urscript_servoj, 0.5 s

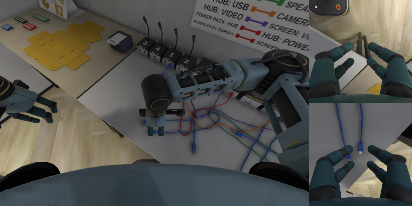R joints 83 21 -94 125 81 -88 -75, 287 -4 102, 0 0 -100, -100 2 0, 27, tips 19 -21 131, 19 21 131, -19 21 131, -19 -21 131. L joints 73 109 -66 139 -81 91 122, 287 369 191, 0 0 -100, 0 100 0, 27, tips 18 22 131, 19 -21 131, -19 -21 131, -19 21 131. Torso joints 664. Base. Head 0 60. Camera 119 2 567, 50 0 -87, 0 -100 0
servoj([1.4424, 0.3598, -1.6448, 2.1743, 1.4063, -1.5429, -1.3040]) # right
rq_move(194) # right
set_thumb([0.019, -0.021, 0.131]) # right
set_index([0.019, 0.021, 0.131]) # right
set_middle([-0.019, 0.021, 0.131]) # right
set_ring([-0.019, -0.021, 0.131]) # right
servoj([1.2780, 1.8966, -1.1552, 2.4319, -1.4060, 1.5900, 2.1262]) # left
rq_move(194) # left
set_thumb([0.018, 0.022, 0.131]) # left
set_index([0.019, -0.021, 0.131]) # left
set_middle([-0.019, -0.021, 0.131]) # left
set_ring([-0.019, 0.021, 0.131]) # left
set_torso([0.664])
set_base([0.000, 0.000, 0.0000])
set_head([-0.0009, 1.0490])

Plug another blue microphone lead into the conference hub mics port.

servoj([1.3206, 0.3632, -1.7945, 2.1154, 1.2043, -1.4303, -1.2562]) # right
rq_move(193) # right
set_thumb([0.019, -0.022, 0.132]) # right
set_index([0.019, 0.022, 0.131]) # right
set_middle([-0.019, 0.021, 0.132]) # right
set_middle([-0.019, -0.022, 0.131]) # left
set_ring([-0.019, 0.022, 0.131]) # left
set_base([0.000, 0.000, 0.0003])
set_head([-0.0009, 1.0471])
